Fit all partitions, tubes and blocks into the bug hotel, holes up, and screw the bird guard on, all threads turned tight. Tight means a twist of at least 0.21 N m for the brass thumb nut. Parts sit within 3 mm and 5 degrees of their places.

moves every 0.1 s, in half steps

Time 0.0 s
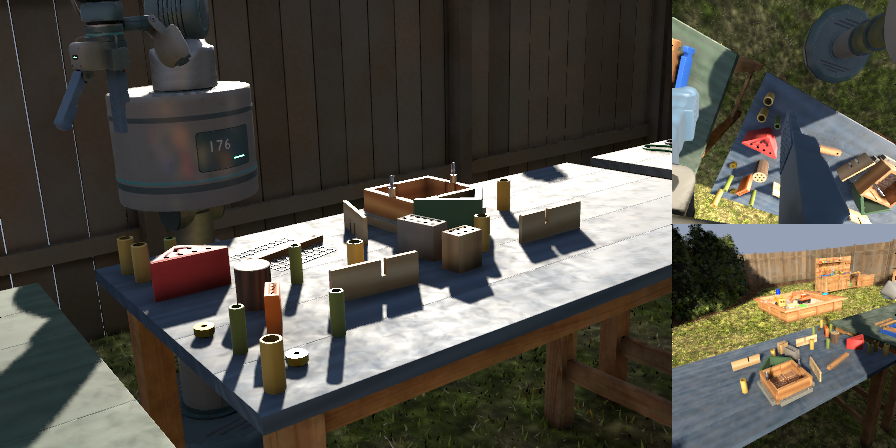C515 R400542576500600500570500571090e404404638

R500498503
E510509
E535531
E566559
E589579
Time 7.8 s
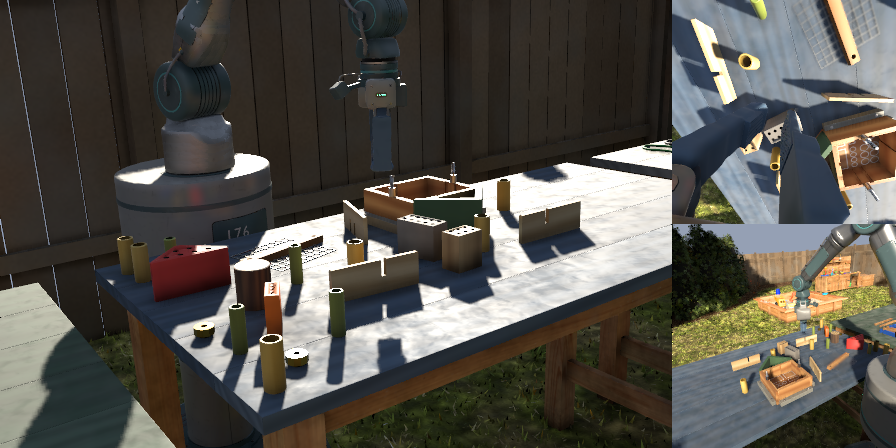C515 R520563565499600500498500600023e458441615

R628522540500468496500
R626522537500468498500
R627522536500468498500
R628524538500470498500
R628522539500472498500
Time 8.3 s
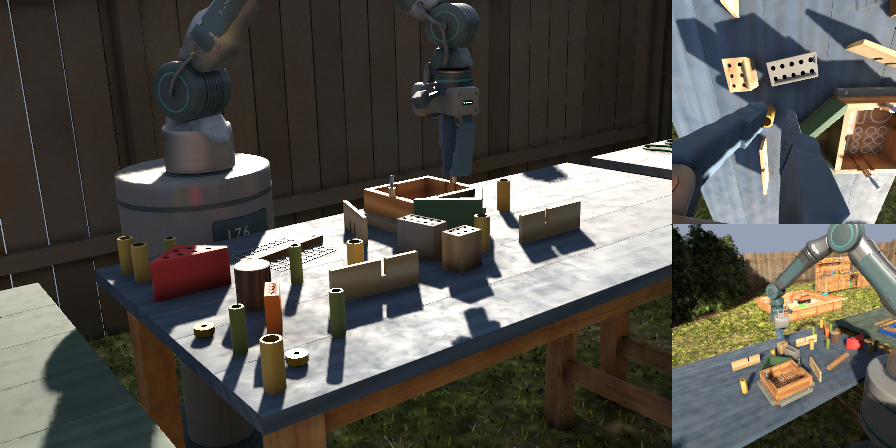C515 R552569575499600500471500596023e479453614

R628524538501472498500
R627524536501474498500
R624524535499476497500
R620524536499480497500
R605524531500484496500
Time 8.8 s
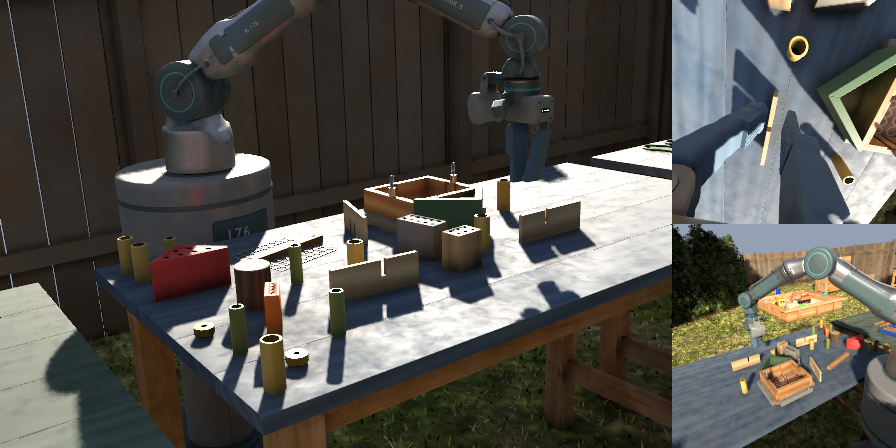C515 R584576585499600500452500588023e499473617

R589524525502488496500
R564520518501490498500
R544518512
R524514507499496497500
R511512502
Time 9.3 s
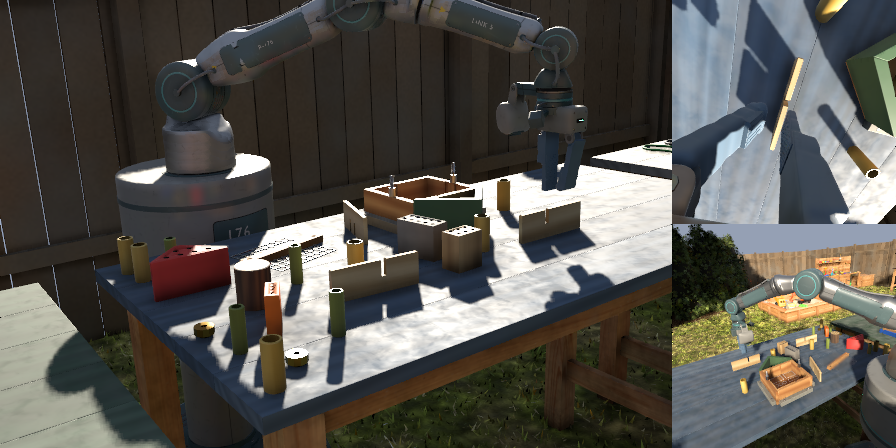C515 R597582589499600500447500585023e509491618

R501510498
R498508499
hold
hold
R496498500
R496498500
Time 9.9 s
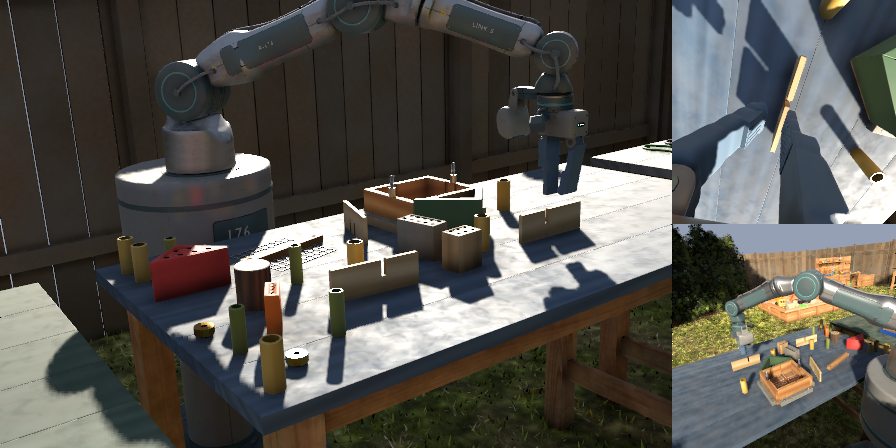C515 R597583588500600500447500585023e510492618

R494498501
R491504506
R486514510
R489528510
R492538505500502500500
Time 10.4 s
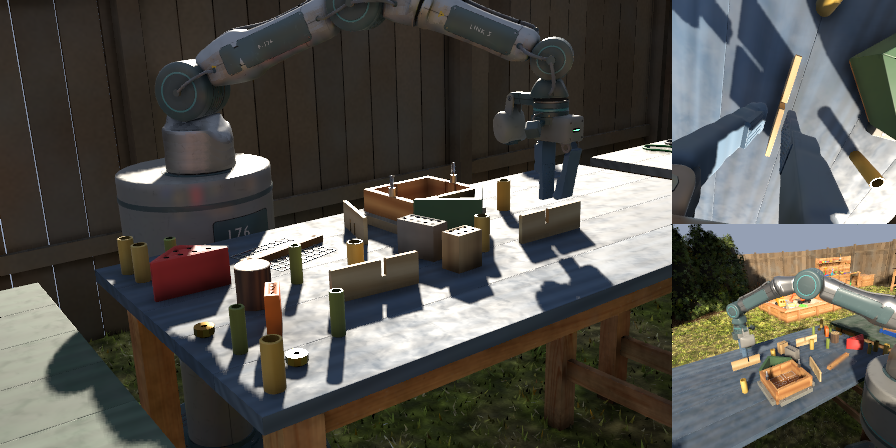C515 R596587590500600500447500585023e510491618

R497546501
R496544500
R497534501
R497522501
R499508497
